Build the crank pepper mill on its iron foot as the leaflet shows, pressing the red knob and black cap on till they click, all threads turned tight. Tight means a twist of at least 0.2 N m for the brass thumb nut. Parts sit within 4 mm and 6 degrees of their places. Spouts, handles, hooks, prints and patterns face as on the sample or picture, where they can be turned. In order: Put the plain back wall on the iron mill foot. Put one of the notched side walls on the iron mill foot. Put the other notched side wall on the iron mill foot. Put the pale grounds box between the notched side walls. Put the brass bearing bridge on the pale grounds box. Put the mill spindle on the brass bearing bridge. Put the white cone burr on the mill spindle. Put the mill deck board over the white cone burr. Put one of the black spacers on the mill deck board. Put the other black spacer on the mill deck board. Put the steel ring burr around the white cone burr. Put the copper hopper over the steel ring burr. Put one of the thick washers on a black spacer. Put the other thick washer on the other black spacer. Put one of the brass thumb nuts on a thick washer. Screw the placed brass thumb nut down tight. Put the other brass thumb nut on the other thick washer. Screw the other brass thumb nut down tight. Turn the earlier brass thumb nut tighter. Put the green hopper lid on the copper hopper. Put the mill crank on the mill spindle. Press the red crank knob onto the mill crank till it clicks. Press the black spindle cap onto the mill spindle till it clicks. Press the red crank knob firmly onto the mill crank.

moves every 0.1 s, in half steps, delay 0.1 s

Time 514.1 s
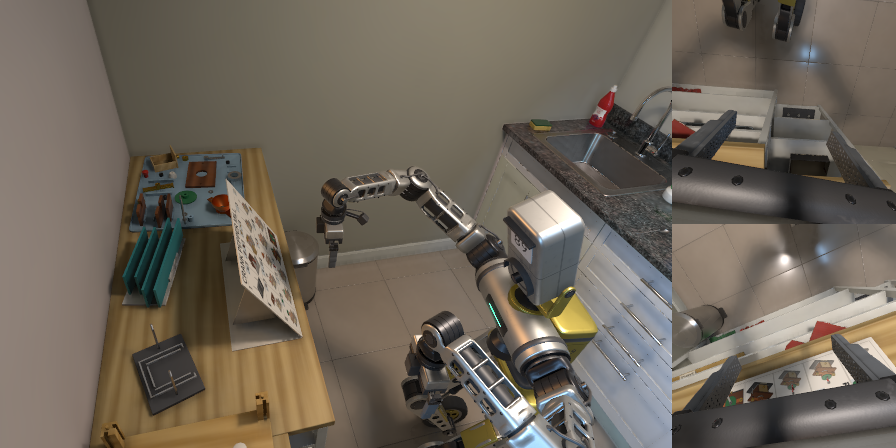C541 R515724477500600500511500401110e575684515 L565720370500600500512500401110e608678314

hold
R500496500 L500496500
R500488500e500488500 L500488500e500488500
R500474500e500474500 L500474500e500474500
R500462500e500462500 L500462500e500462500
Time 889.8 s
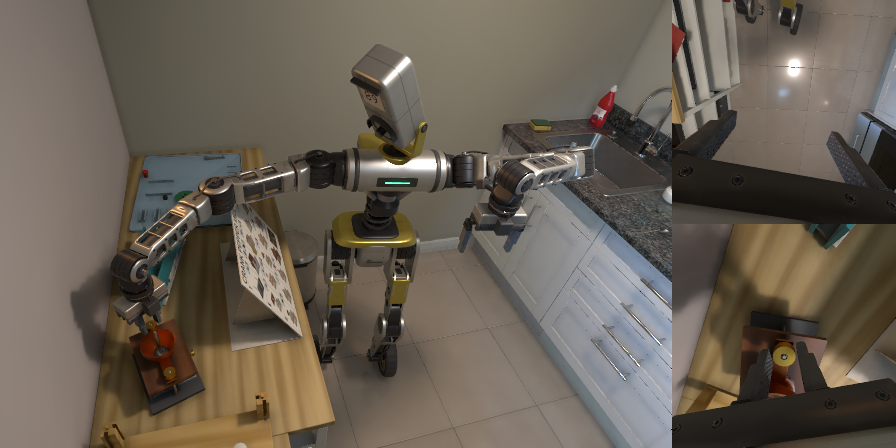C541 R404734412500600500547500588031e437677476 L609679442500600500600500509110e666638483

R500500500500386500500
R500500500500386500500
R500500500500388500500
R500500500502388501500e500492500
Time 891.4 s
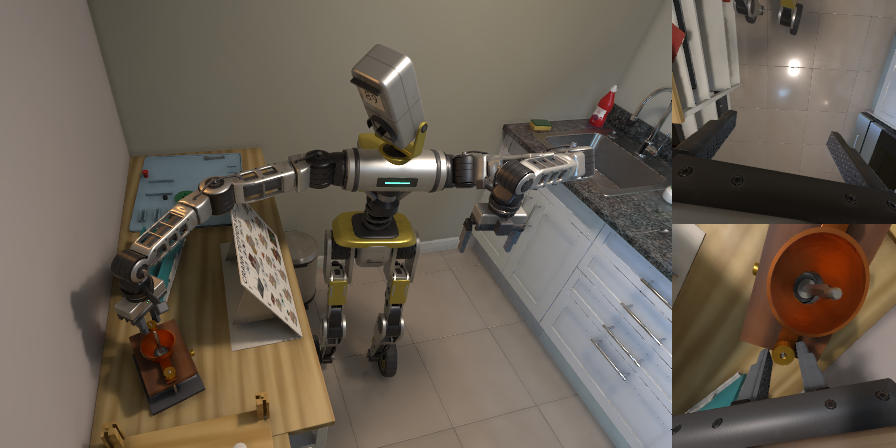C541 R404734412500600500470500405031e437677476 L609679442500600500600500509110e666638483

R500500500500388500500
R500500500500386500500
R500500500500386500500
R500500500500394500500
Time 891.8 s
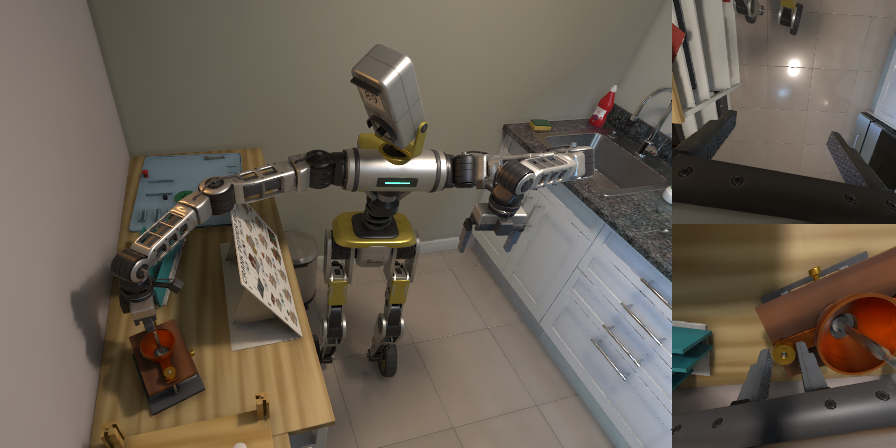C541 R404734412500600500550500413031e437677476 L609679442500600500600500509110e666638483

R500500500500432500500
hold
hold
R500500500500500500491
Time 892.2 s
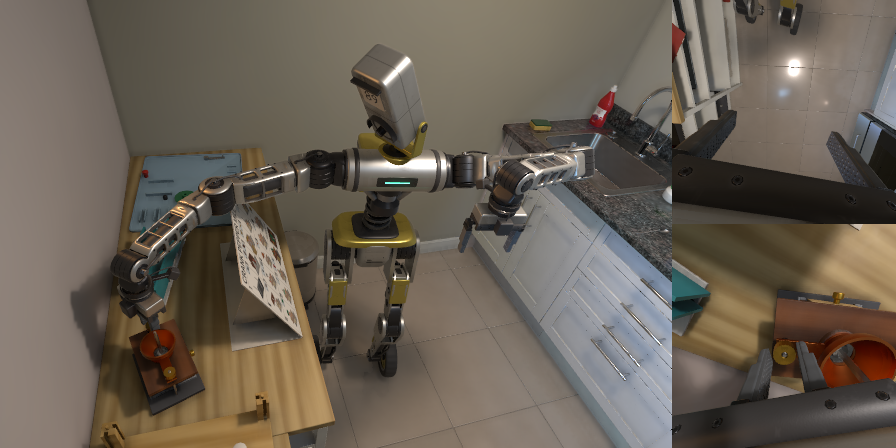C541 R404734412500600500580500440031e437677476 L609679442500600500600500509110e666638483

hold
hold
hold
R499500502500508500500
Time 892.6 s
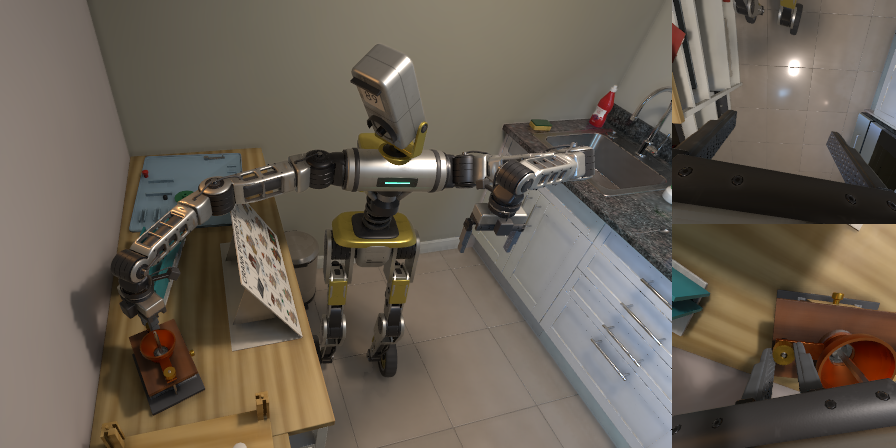C541 R404734412500600500580500440025e437677476 L609679442500600500600500509110e666638483

R499500502502546501500
R499500502502588501500e498490499
R500500500500610500500
R500500500500614500500
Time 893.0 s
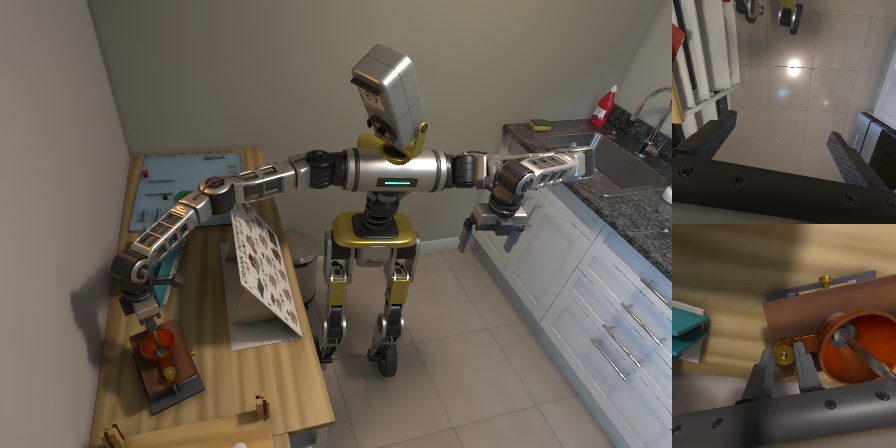C541 R404734412500600500548500412025e437677476 L609679442500600500600500509110e666638483

R500500500500614500500
R500500500500612500500
R500500500500612500500
R500500500500614500500
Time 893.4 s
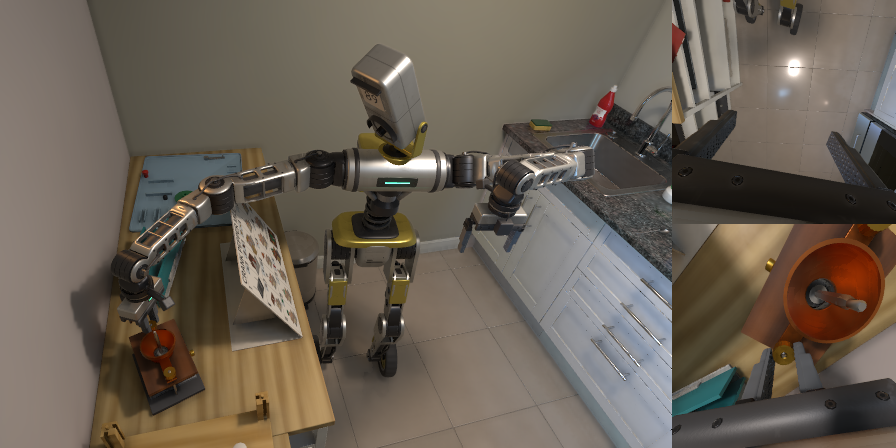C541 R404734412500600500468500405025e437676476 L609679442500600500600500509110e666638483

R500500500499614502500
R498500499500614500500
R498500499500614500500
R498500499500614500500
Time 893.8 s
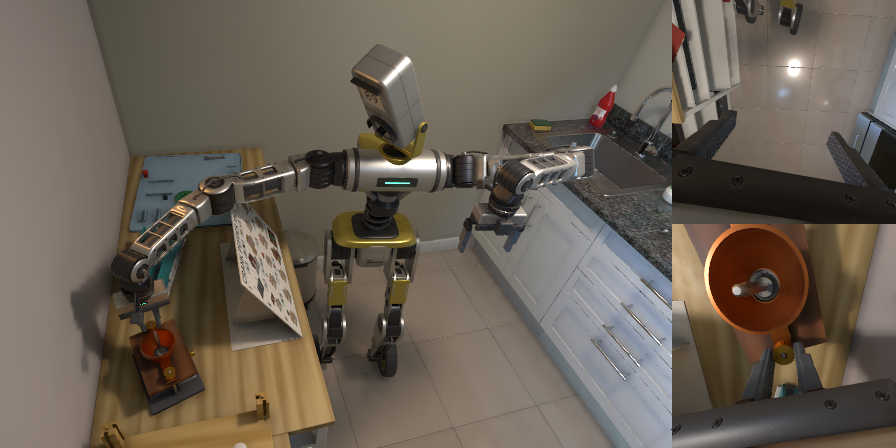C541 R404734412500600500408501460025e437677476 L609679442500600500600500509110e666638483

R498500499499614502500
R498500499499614502500
R498500499499612502500
R498500499500612500500
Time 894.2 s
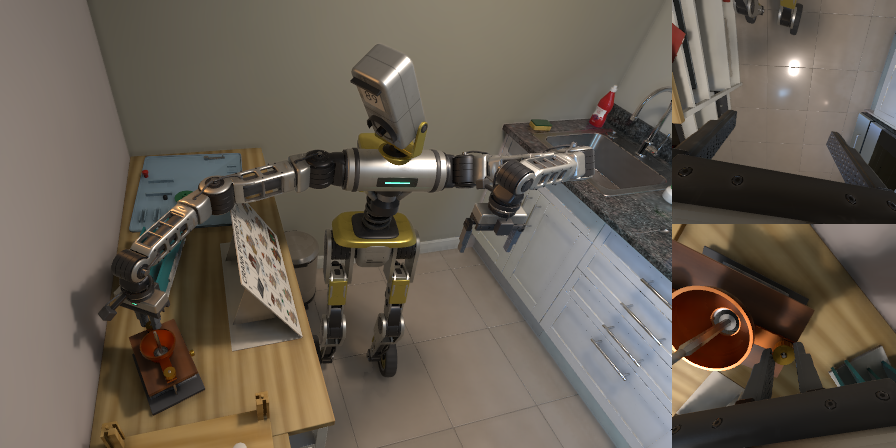C541 R404734412500600500409500541025e437677476 L609679442500600500600500509110e666638483

R498500499500614500500
R498500499500614500500
R497500500499614502500
R497500500500614500500e498494499
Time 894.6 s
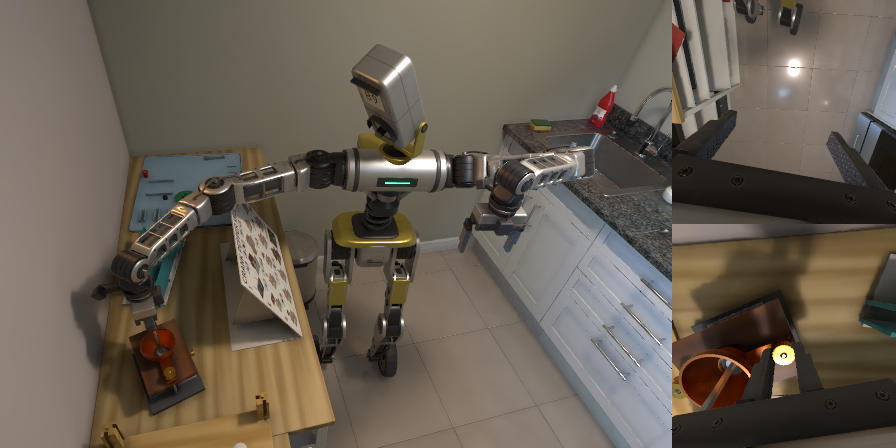C541 R405734412500600500468500595025e437677476 L609679442500600500600500509110e666638483

R497500500500614500500
R497500500502614501500
R497500500502614501500
R497500500500614500500
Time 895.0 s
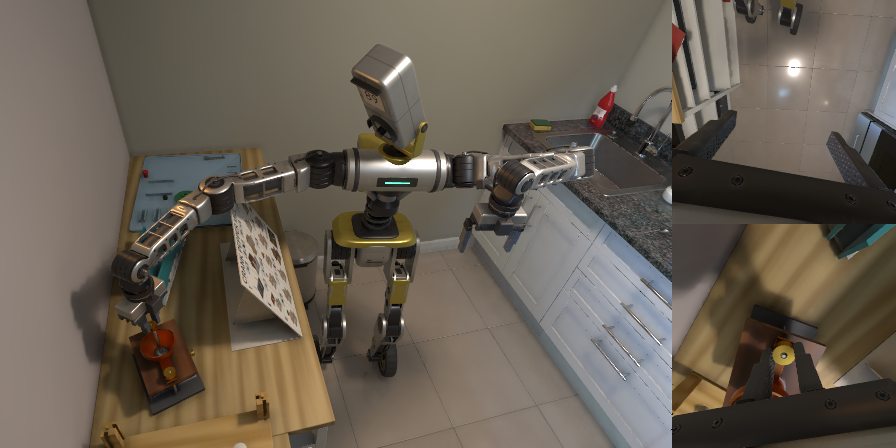C541 R404734412500600500548500587025e437677476 L609679442500600500600500509110e666638483

R497500500500614500500
R497500500500614500500
R497500500500614500500
R499500502500606500500
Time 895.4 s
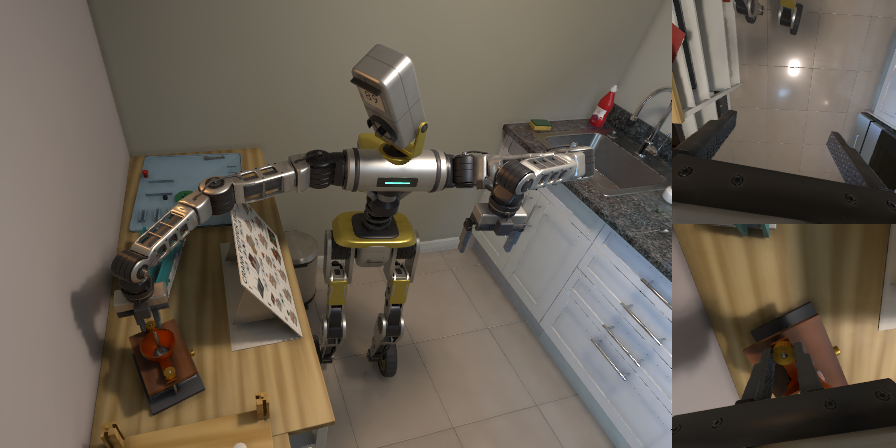C541 R404734412500600500597500523025e437677476 L609679442500600500600500509110e666638483

R499500502500568500500
hold
hold
hold
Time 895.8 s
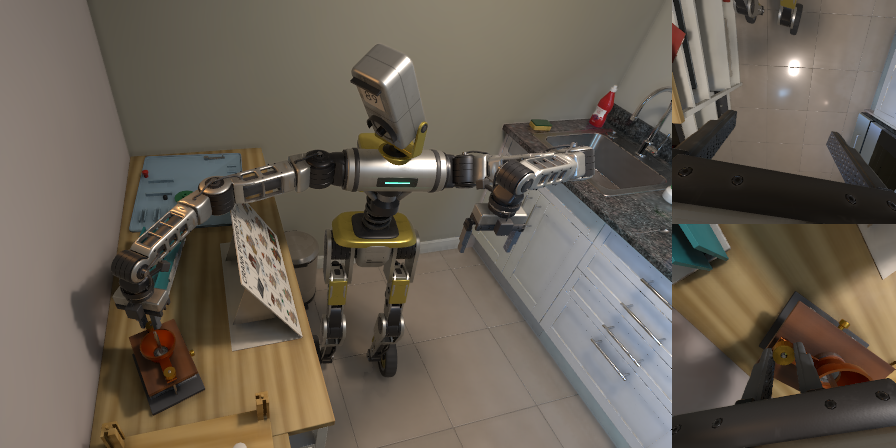C541 R404734412500600500599500483025e437677476 L609679442500600500600500509110e666638483

R499500502500500500510
R499500502500500500506
hold
hold
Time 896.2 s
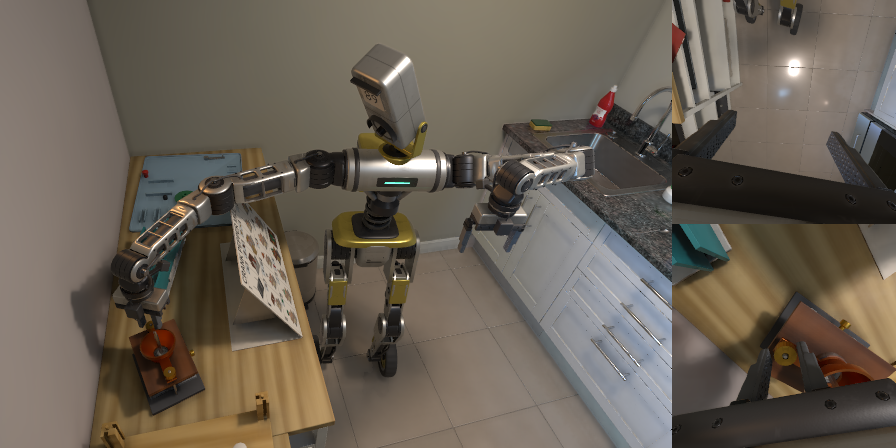C541 R404734412500600500599500483031e437677476 L609679442500600500600500509110e666638483

R501500498500474500500
R501500498500432500500
R500500500500400500500
R500500500500388500500
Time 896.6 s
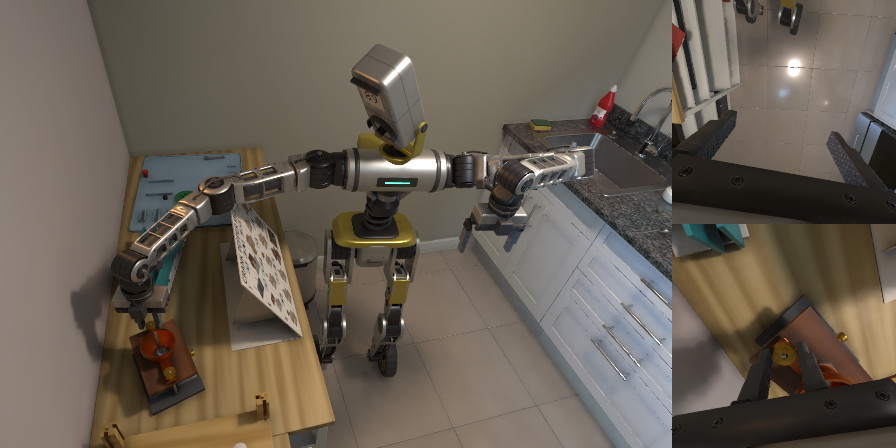C541 R404734412500600500599500515031e437677476 L609679442500600500600500509110e666638483

R500500500500386500500
R500500500500386500500
R500500500499386502500e496492502
R500500500499388502500
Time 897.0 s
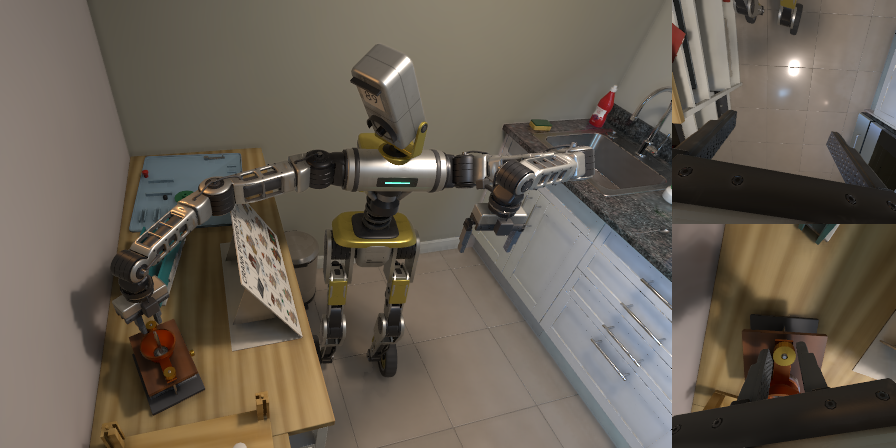C541 R404734412500600500555500583031e437677476 L609679442500600500600500509110e666638483

R500500500500388500500
R500500500502386501500
R500500500500386500500
R500500500500386500500
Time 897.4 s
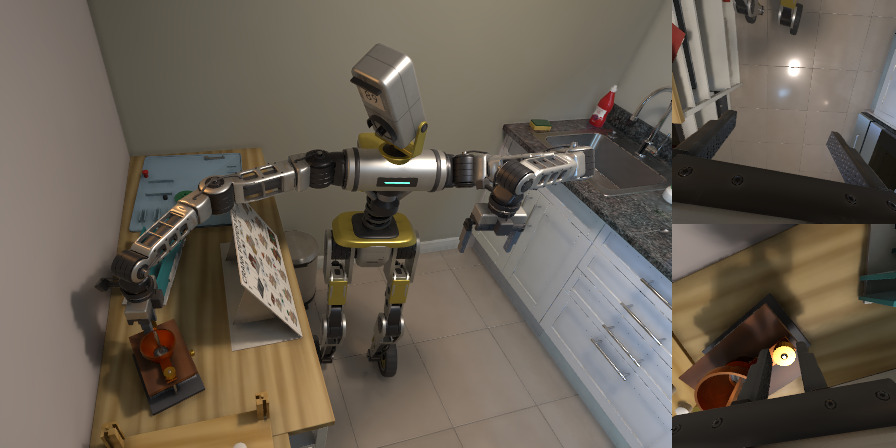C541 R404734412500600500476500597031e437676476 L609679442500600500600500509110e666638483

R500500500500388500500
R500500500500388500500
R500500500500386500500
R500500500500386500500
